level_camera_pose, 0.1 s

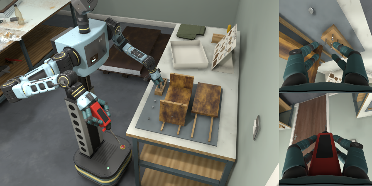R -177 767 723, 62 67 -40, 55 0 84, 35, tips 18 -27 129, 19 24 130, -19 25 130, -19 -25 130. L 118 1163 1445, 36 93 5, -46 13 88, 34, tips 18 25 131, 19 -25 131, -19 -25 131, -19 25 131. Base. Camera 1277, -2 65 76, 100 3 0
R456692431562567460555500584035t500500500i500500500m500500500r500500500 L530791611536593505454513588034t500500500i500500500m500500500r500500500 B500500500

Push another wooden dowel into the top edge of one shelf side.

R456692431562567459555500584020t500531486i502455471m502455472r502544472 L532788625533594501477507597034t500499500m500499500r500501500
